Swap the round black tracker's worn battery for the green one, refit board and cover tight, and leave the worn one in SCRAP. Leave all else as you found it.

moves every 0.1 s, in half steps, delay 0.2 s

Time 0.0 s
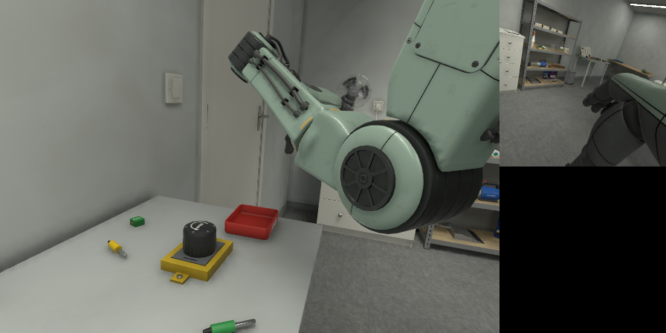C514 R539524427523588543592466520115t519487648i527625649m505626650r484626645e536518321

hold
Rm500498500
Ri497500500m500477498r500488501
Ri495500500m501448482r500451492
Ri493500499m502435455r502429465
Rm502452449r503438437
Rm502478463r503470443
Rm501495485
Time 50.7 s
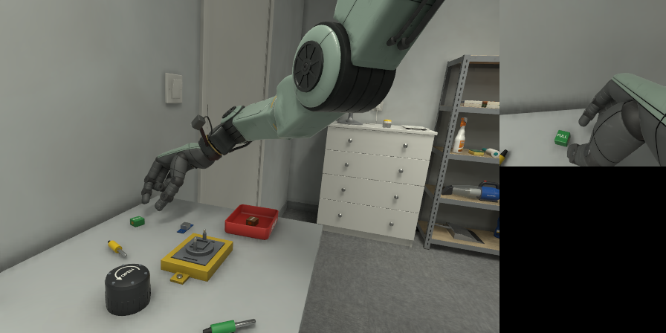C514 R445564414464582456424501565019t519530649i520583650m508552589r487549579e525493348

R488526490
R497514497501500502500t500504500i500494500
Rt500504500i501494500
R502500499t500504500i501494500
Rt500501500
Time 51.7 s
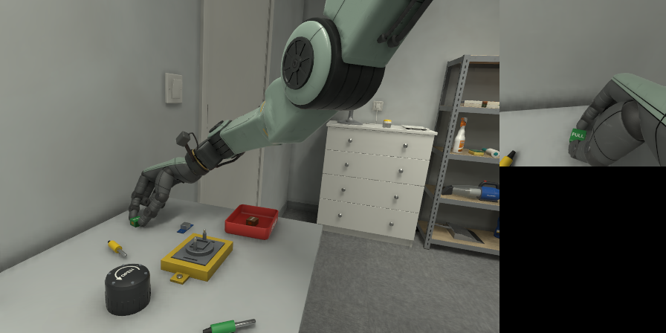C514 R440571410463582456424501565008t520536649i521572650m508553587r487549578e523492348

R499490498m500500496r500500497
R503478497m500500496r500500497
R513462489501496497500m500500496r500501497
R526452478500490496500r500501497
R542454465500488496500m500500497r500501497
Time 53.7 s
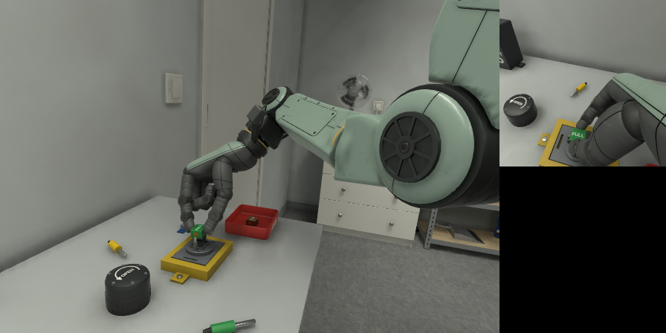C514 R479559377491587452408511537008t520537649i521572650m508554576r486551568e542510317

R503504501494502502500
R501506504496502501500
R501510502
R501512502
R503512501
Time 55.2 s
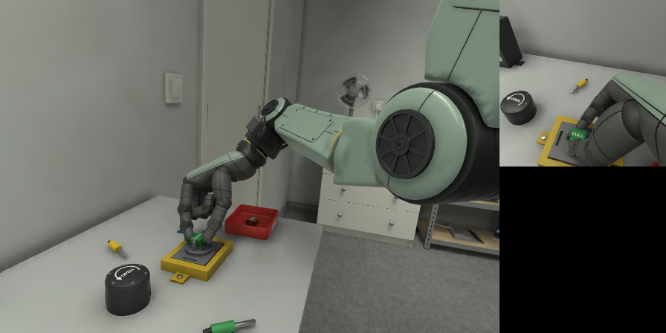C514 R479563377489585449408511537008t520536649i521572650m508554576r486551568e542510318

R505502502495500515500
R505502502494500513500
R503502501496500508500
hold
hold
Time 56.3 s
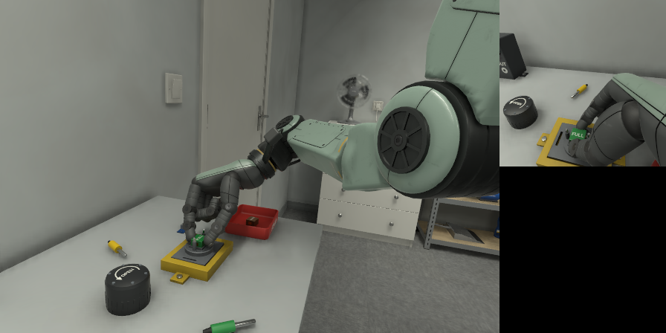C514 R480564378478580444407500537008t520536649i521572650m508554576r486551568e543509320

Rt500499500i500501500
Ri500501500
Rt500495500i499505500m500500501r500500501
Rt499492500i498510499m500501504r500498506
R501490504t499494500i498508500m500499508r500499506
R506476511t499498500i499504500m500499505r500499507
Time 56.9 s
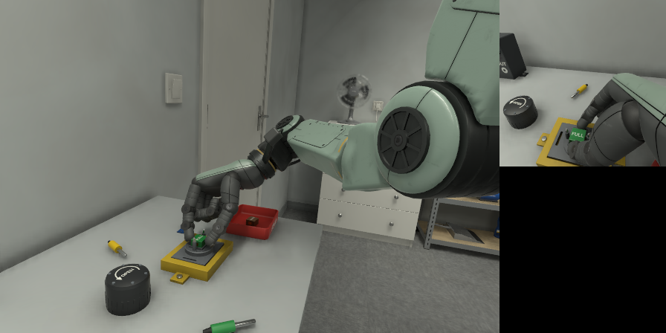C514 R480564378478580444407500537017t520531649i521579650m508554577r487550569e543509320

R517468528t500502500m500498508r500499506
R527468543t500502500r500499505
R525476540m500500506r500499504
R516484526r500500502
R507492512
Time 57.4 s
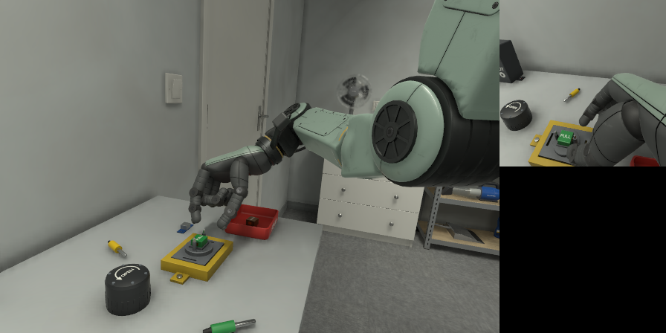C514 R484557385478580445407500537019t520529649i520583651m508552587r487548578e544508324

hold
hold
hold
Rt500496501i500506501
Rt499483502i499520502
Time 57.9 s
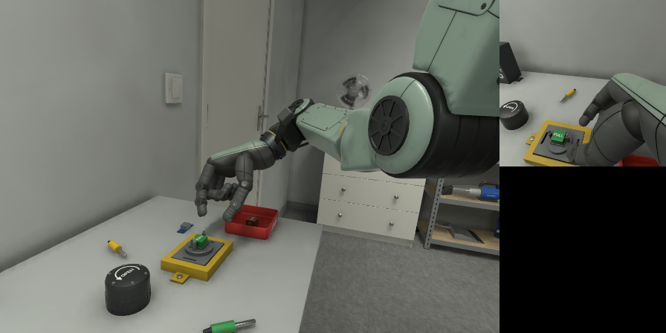C514 R486556387478580444407500537019t520530649i520583651m508552589r487548580e544507327

Rt500468501i500533500
Rt500463498i500534497
Rt501473497i501523496
hold
hold
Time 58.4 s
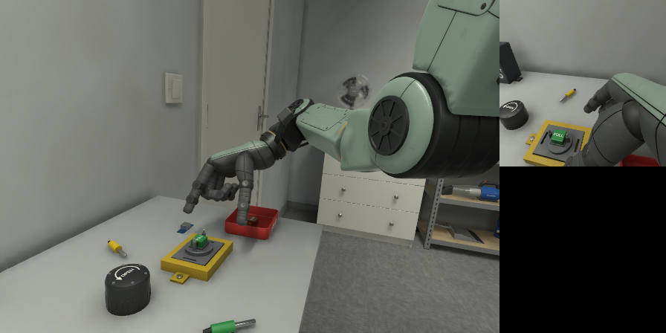C514 R486556387478580444407500537077t519492649i520622649m508553589r487548580e544507327

hold
R496496508504500499500t500502501i500498501
R489492517509500496500t500505501i500495501
R480490527519502495500t500509501i500491501
R474492533528502494500t500511500i500490500
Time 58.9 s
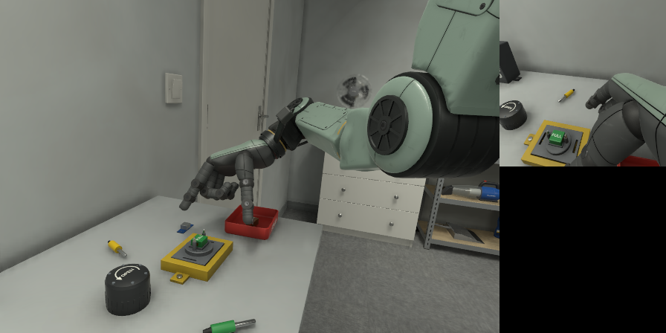C514 R485555389479582447407500537079t520489648i520621650m508553589r487548580e543507328

R471500536535502491500t500509500i500490500
R470508539541504489500t500507499i500490500
R468516540543504488500t499504499i499490499
R468524540543504488500t499507500i499489493
R470534539539504490500t500509499i501489487
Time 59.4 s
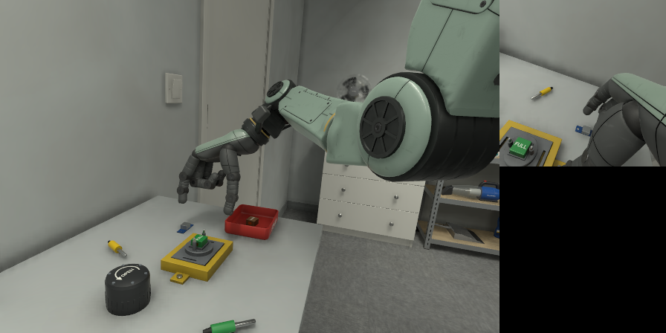C514 R477557401487597478408496539057t520502649i520605650m508553589r487548580e540508324

R473538536531502493500t500510494i502490483
R482534526521502494500t501510489i503491487
R490524514512502498500t502510484i502491493
R496512506t502509485i501490498
Rt501509490i500495500
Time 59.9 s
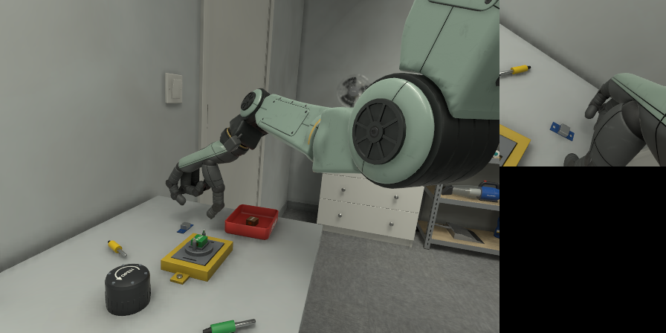C514 R471565410494600501408494540035t520516641i522589631m508553589r487548580e538508323

Rt501510495i501495500
Rt500509499
hold
R499502498t500502500i500499500
R493508494500498500500t500501500
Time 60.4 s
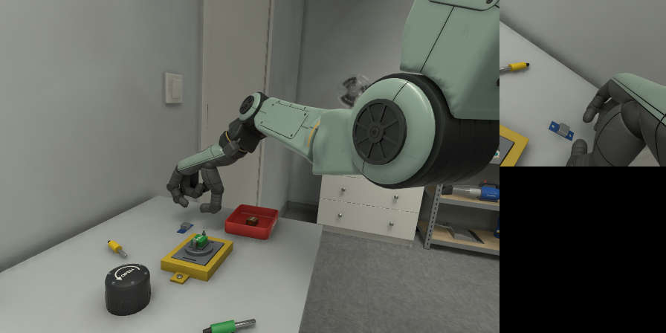C514 R471566410493600503408493540016t522531629i524580630m508553589r487548580e538508322

R488518490t501497500i500499500
R482532487502498499500t500501499i500497499m500500499r500500499
R482544485t500501500i500498500m499500500r500500501
R488538492500498500500t500505500i500496500r500500501
R497524497t500505500i500496500m500500501r500500501
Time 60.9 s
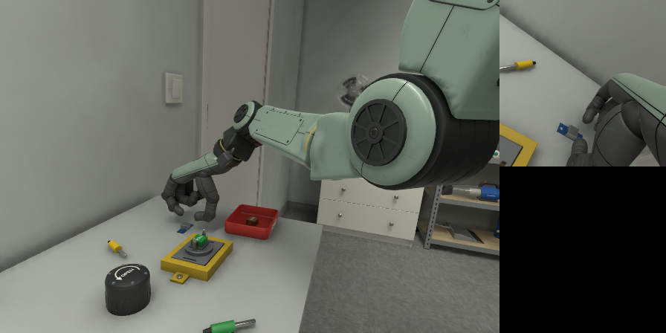C514 R468571408494600503408493538015t522532629i523578630m508553589r487548579e537508322

R500510500i500495500
Rt500503500i501495500r500500499
R500500500t500502500i501495500
Rt500502500i501495500
Rt500498500i499500500
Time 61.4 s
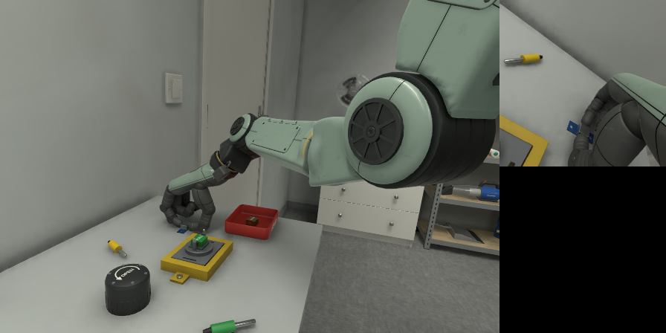C514 R467576407494600503408493538005t522538629i524571631m508553590r487548580e537508322

Rt500500499i500499499m500500499
Rt500503498i500497498m500500496r500500497
Rt501505498i501495498r500500496
R500496500i501496498m500500496
R500486500t501506499i501494498m500500496r500500497
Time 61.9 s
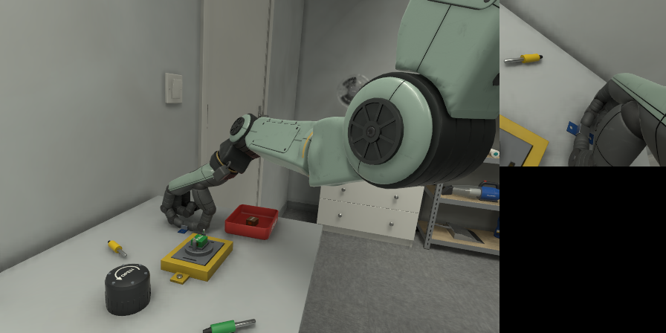C514 R467576407494600503408493538004t522538628i524569630m508553587r487548577e537508322

R502474495m500500496r500500497
R509456479m500500496r500500497
R517444460m500500496r500501497
R527446434500502500500m500500496r500501497
R533456417
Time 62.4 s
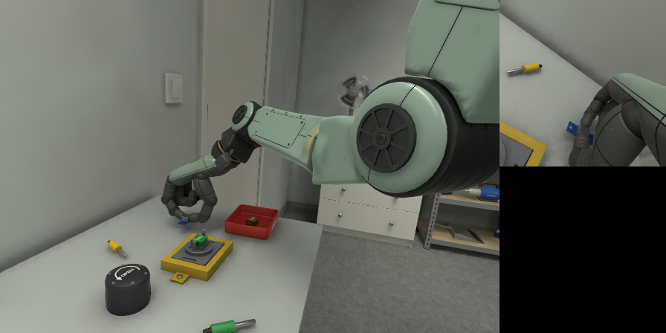C514 R469567403494600503408493538003t523539629i524569631m508553581r487549573e539510317

R537470409m500501497r500501497
R537482411
R530496427
R521508447r500501498
R511518472
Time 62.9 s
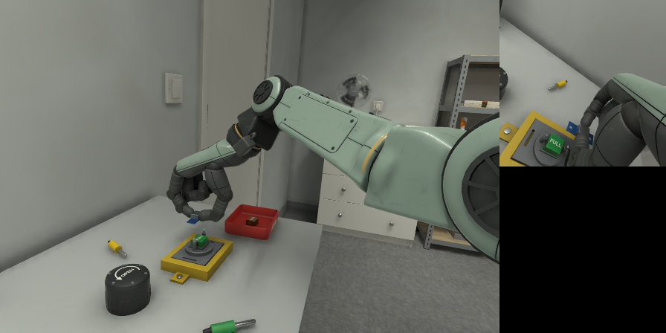C514 R478559380493600504408493539004t523539629i524569631m508554576r487550569e549513295

R503520490
R500512500
R500504500
R500500500500502500500
hold
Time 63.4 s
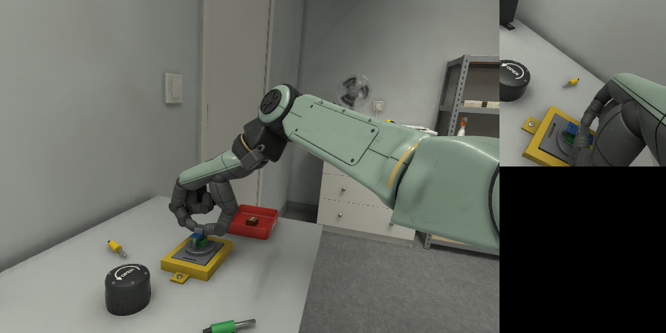C514 R480563377494600503408493538004t523539629i524569631m508554576r486551567e551513291

hold
R496498501
R495500504
hold
R500502500
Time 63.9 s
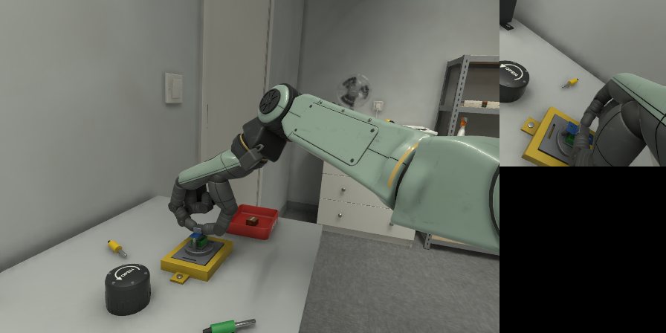C514 R479563377494600503408493539004t523539629i524569631m508554576r486551567e551513291

R500506500
R500508500
R500508500
R500508500
R500506500
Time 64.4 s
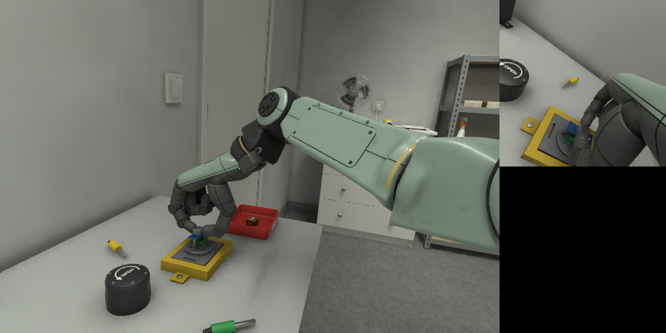C514 R479564377494600503408493539004t523539629i524569631m508554576r486551567e551513291

R500504500
hold
hold
Rt500504498i501495498
R500500500500498500500t500501499i500498499
Rt500499500i500501500
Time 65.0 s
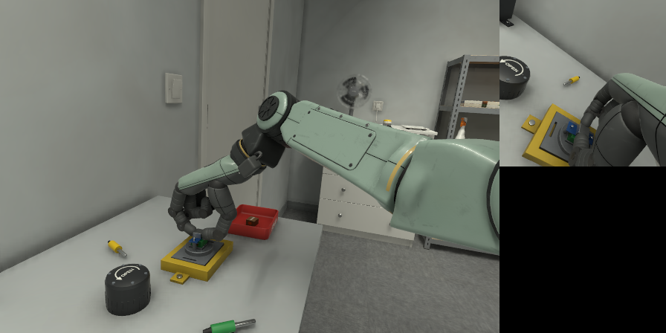C514 R479565377494600503408493539004t523539629i524569631m508554576r486551567e551513291

hold
Rt500499500i500501500
Ri500501500
Rt500497500i499503500
Rt500493500i499510499m500499504r500499504
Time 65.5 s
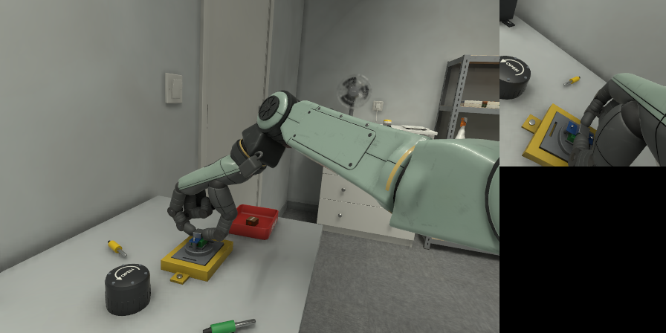C514 R479565377494600503408493538006t522537629i524571631m508554576r486551567e551513292

R500490500m500499508r500497507
R502478499t500497500i499506500m500498509r500497508
R509464507t500501500m500500507r500499507
R516456515t500502500m500500505r500500506
R516464515m500501504
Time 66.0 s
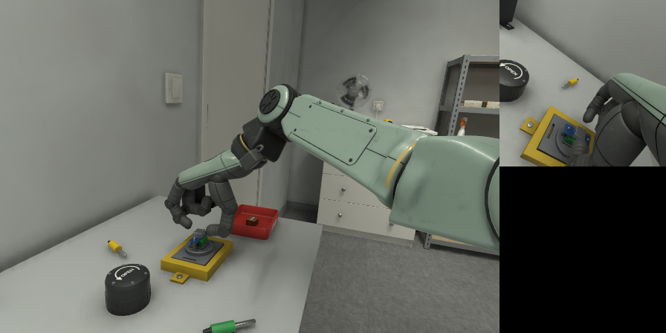C514 R480560378494600503408493538016t522531629i523580631m508552586r487548575e551513292

R513478512t500501500
R507490506
hold
hold
hold
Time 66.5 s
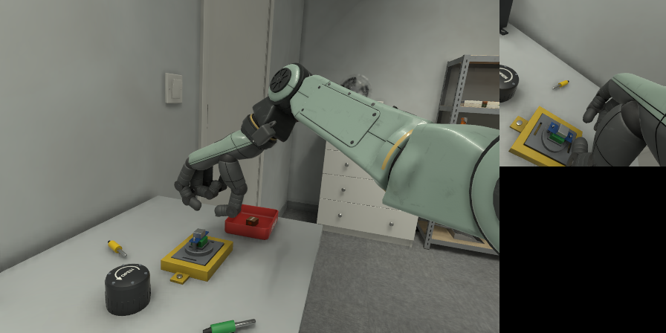C514 R483555380494600503408493538015t522532629i523580631m508553589r487548579e550513294

Rt500497505i500505507m499500505
Rt500485515i500519517m499502524
Rt502468520i504534519m498527549
Rt499462514i504534511m500564553
Rt499470504i506524501m501562535
Rt496484499i505511499m502547512
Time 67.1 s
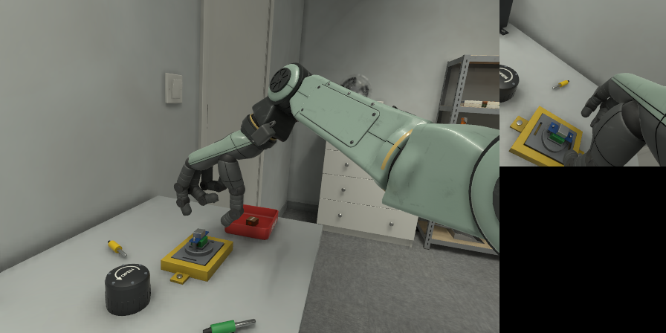C514 R483555380494600503408493538073t523503649i525613651m506576639r487548579e550513294

Ri504506499m501521501
hold
hold
R495496493t500503501i500493501m500496499
R489490483499496498500t500506501i500491500m500492499
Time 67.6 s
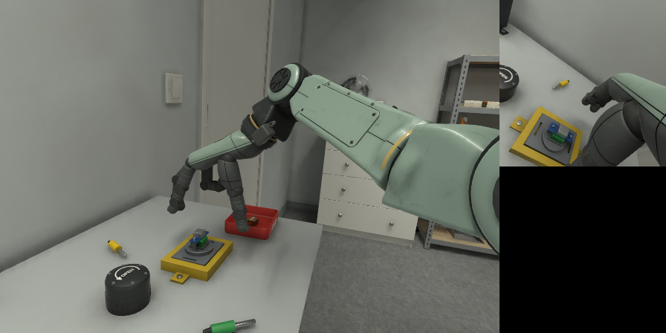C514 R483555380494600503408493538115t519487648i531625649m508626650r487548579e550513294

R477486468499488498500t500509501i500489500m500489500
R465482451499480498500t500511500m501489500
R455484438499470496500t500511500i500494499m501489500
R449488427498462494500t500511500i500492500m500489500
R446496424498460494500t500510500i500490500m500490500
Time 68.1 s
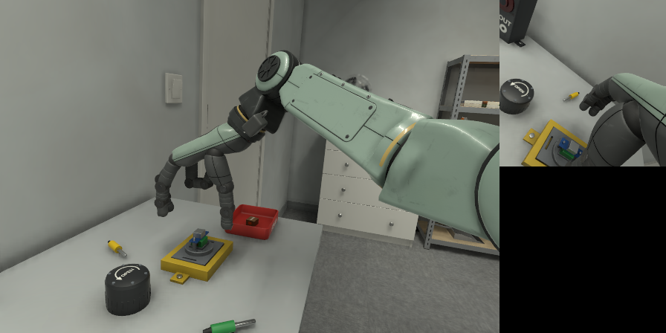C514 R475551369496600502403496524091t519501649i530611650m508611650r487548579e550513293

R447504426499462496500t500504500i500495500m500495500
R454510434499468496500t500503500i500496500m500496500
R462514444497474499500t501500500i500499500m500499500
R475514460498484501500t500504500i500498500m500497500r500500499
R485510478498492501500t500501500m500499500r500500501
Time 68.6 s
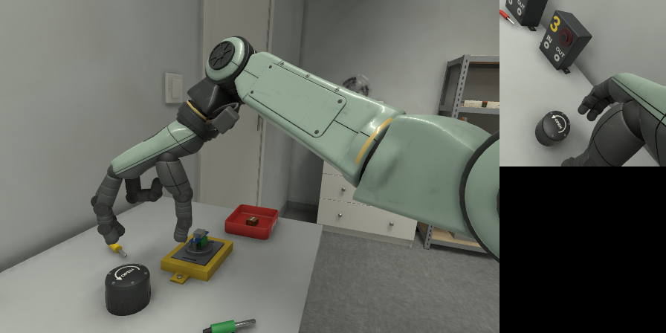C514 R462552350500600501400500491073t519509649i530602650m508601650r487548579e548513295

Rt500501500m500499500r500500501
R497500499t500501500m500501500r500500501
hold
hold
R499508496
R497516493
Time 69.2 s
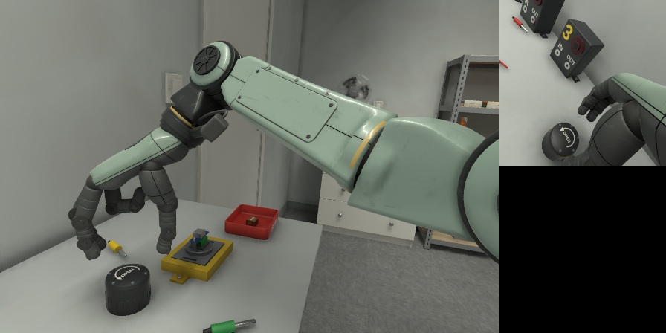C514 R460554348500600500401500488070t520511649i530601650m508601650r487548580e548513296

R496528491
R495538493
R499542496
R499538498t500501500i500498500m500498500
R500530500t500505500i500495500m500495500
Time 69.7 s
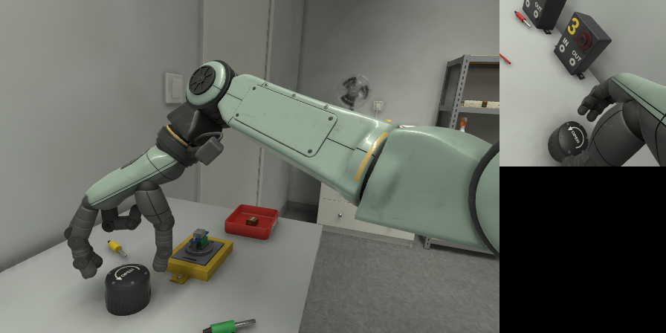C514 R459562346500600500401500488070t520512649i530601650m508601650r487548580e549513294

R500520500
R500510500i501495500m500495500
Rt500504500i501495500m500495500
Ri500495500m500495500
Rt500504500i500495500m500495500
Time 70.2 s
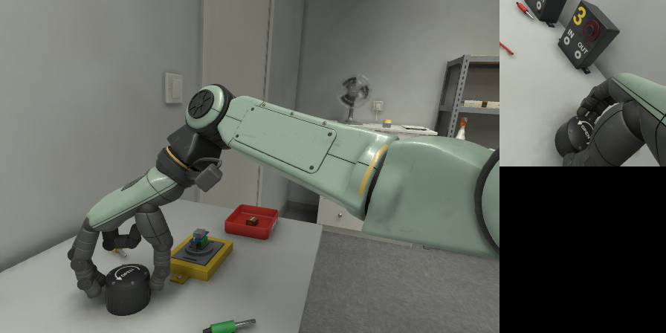C514 R459567346500600500401500488059t520516649i531594650m508594650r487548580e549513294

Rt500504500i500495500m500495500
Rt499500500i500499500m500499500
Rt500510499i499496499m500496499r500500498
Rt501520497i499492499m500492498r500500496
Rt502527495i499488498m499488497
Rr500500496
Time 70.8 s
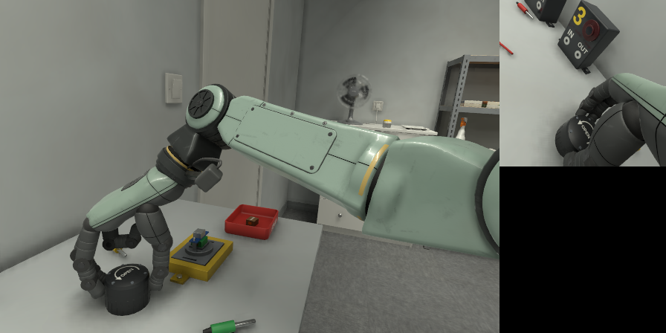C514 R459567346500600500401500488054t519518649i531590650m508590650r487548580e549513294

R500498500t502527494i498485497m500486496r500500497
R500488500m500486496r500500497
R503474503500498500500r500501497
R512458515500490500500r500501497
R521446533500482500500
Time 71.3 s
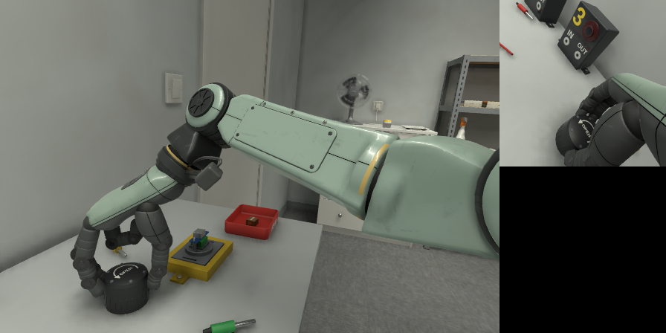C514 R459566346500600500401500488050t520521649i531590650m508590650r487548574e549513294

R536446555499474498500r500501497
R549452574499468498500
R555466584499466498500
R558476585499466498500r500501498
R552488577499466498500
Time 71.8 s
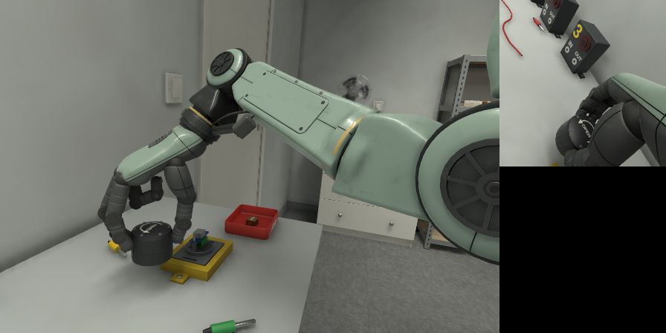C514 R467553357500600500405500469050t520521649i531590650m508590650r486550569e543512303

R543498563499470498500
R525510538499480498500
R510514515501490497500
R503510503501496497500
hold
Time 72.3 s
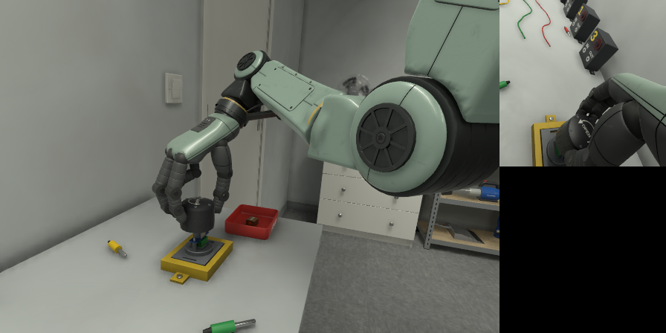C514 R479551375500600500418499443050t520521649i531590650m508590650r486551568e537508321

R500500500
hold
R500502500
R500510500
R503518501
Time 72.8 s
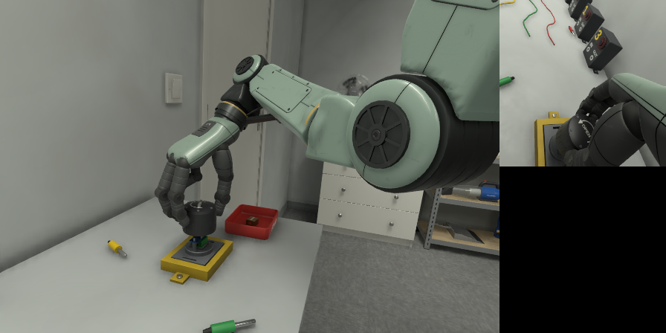C514 R479552376500600500418500443050t520521649i531590650m508590650r486551568e537508321

R503526501
R500532500
R500530500
R500522500
R499512498
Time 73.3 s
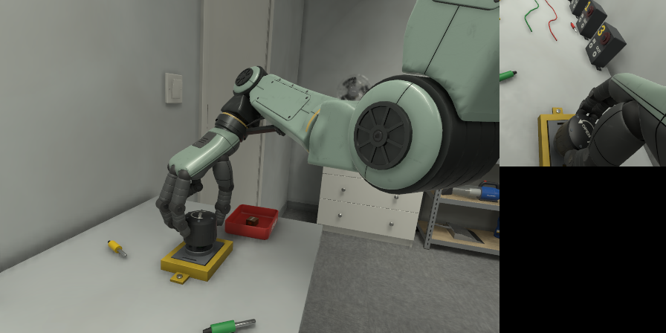C514 R480559376501600500418500443050t520521649i531590650m508590650r486551568e538508320

hold
R500500500
hold
R500500500500502500500
R500500500500516500500t501525495i499486498r500501500
R500500500500532500500
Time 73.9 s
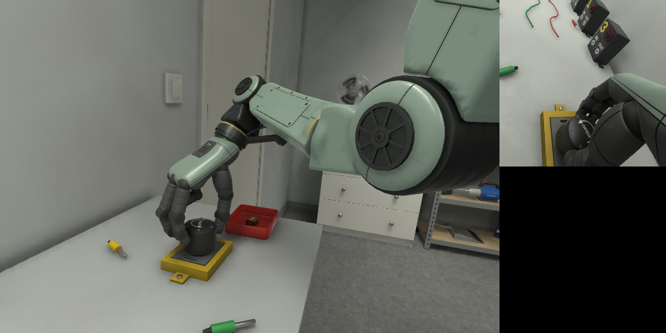C514 R480561376500600500418500443050t520520649i531590650m508590650r486551568e538509320

R500500500502548499500
R500502500502558499500
R500502500500560500500
R500502500500560500500
R500502500502562499500
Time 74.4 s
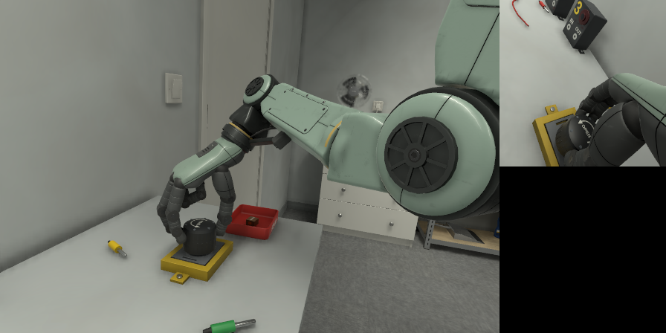C514 R480561376501600500402500480050t519520649i531589650m508590650r486552568e544512308

R500502500502562499500
R500502500502560499500t502524496i498487498m500488497
R500502500502560499500
R500502500502558499500
R498502501502556499500
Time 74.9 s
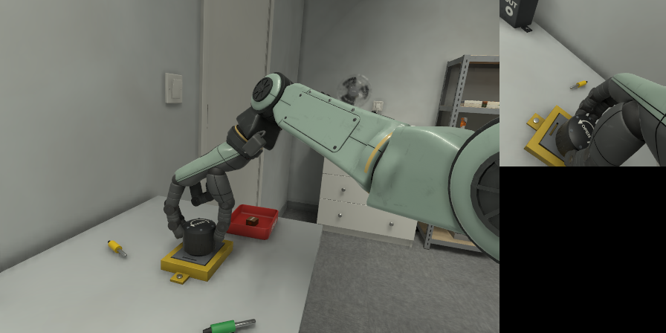C514 R479561376500600499408501538050t519520649i531589650m508590650r486552568e550513293

R498502501500554500500
R500502500500552500500
R500502500502552499500
R500502500502552499500
R500502500500552500500
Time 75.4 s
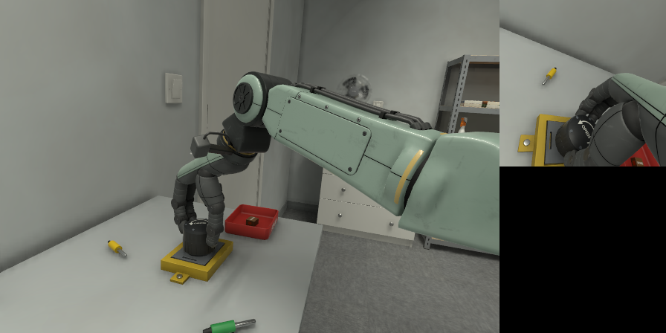C514 R479561376500600500440500580050t519520649i531589650m508589650r486552568e554513288

R498502501500552500500
R498502501500554500500
R498502501500558500500
R498502501500560500500t504525495
R498502501500562500500
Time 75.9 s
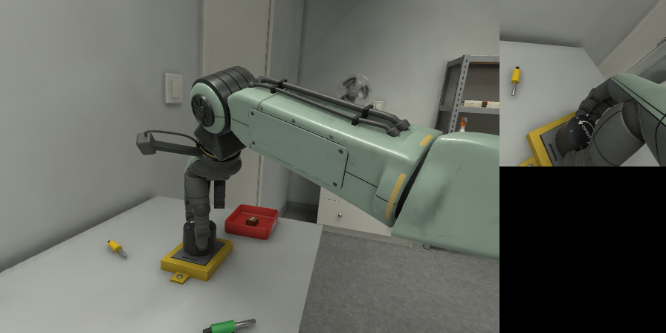C514 R479561376500600500487500599050t519520649i531589650m508589650r486552568e552513291

R498502501499562498500
R498502501497560499500
R498502501498562501500
R498502501499562498500
R498502501497560499500t503521497i499489498m500490498
